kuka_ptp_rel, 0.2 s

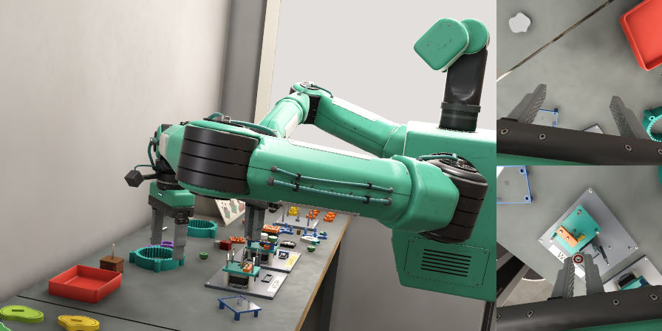R joints 107 27 -106 118 -80 76 31, 455 -55 122, -1 -1 -100, 84 -54 0, 15. L joints 100 39 -100 103 97 -85 -69, 578 163 128, 0 0 -100, 74 -67 0, 90. Torso joints 560. Base. Camera 156 1282 493, 23 -96 -15, -96 -25 10

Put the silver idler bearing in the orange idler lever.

R: PTP_REL {A1 -1.56, A2 -2.56, A3 -0.41, A4 -0.59, A5 -1.43, A6 -0.91, A7 0.30}
R: GRIP(8.6)
